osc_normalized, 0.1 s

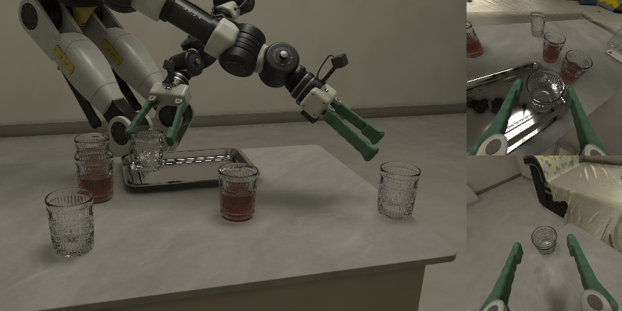R 833 -169 146, 81 14 -57, 16 -99 0, 100. L 305 -226 84, 14 -81 -56, -99 -17 0, 96. Camera 1083 -1177 468, -47 82 -34, 86 50 2

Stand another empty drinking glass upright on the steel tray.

[0.000, 0.000, 0.000, 0.000, 0.000, 0.000, -0.61, 0.008, 0.114, 0.071, 0.002, 0.000, -0.013, -0.55]
